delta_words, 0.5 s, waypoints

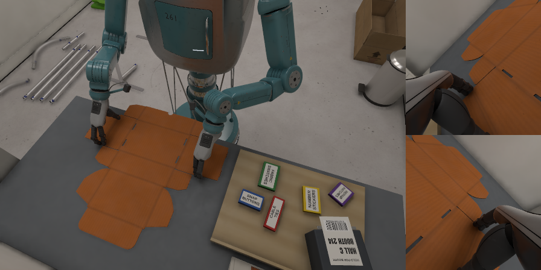R -370 722 479, 1 100 4, -33 5 -94, 96, tips 15 -12 123, 21 104 125, 4 107 125. L -18 723 350, 1 100 4, 35 -4 94, 96, tips 15 12 123, 21 -106 124, 4 -107 125. Base. Camera 1499, -2 85 53, 100 3 0

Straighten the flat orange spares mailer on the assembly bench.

R right 10 up 40 away 20 tipnear 3 ccw 4t500500500i500503499m501498500 L left 25 up 30 near 10 cw 6t500500500i500500500m500502500 B500500500
